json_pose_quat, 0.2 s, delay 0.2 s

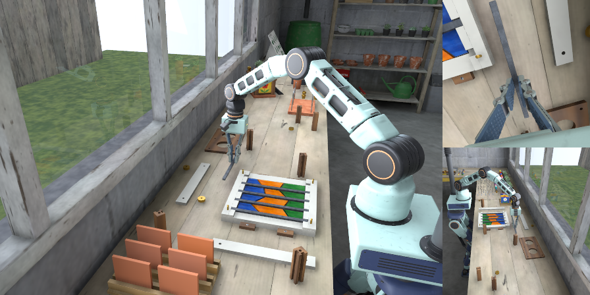R 520 -395 57, 1 -1 -100, 100 -2 1, 11. Base. Camera 246 835 708, 23 -87 -43, -96 -26 1
{"arm": {"position": [0.520, -0.395, 0.057], "rotation": [0.004, 0.715, 0.699, 0.000], "gripper": 0.011}, "base": [0.000, 0.000, 0.000]}

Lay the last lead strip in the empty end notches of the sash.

{"arm": {"position": [0.439, -0.362, 0.112], "rotation": [0.003, 0.882, 0.471, 0.001], "gripper": 0.000}}
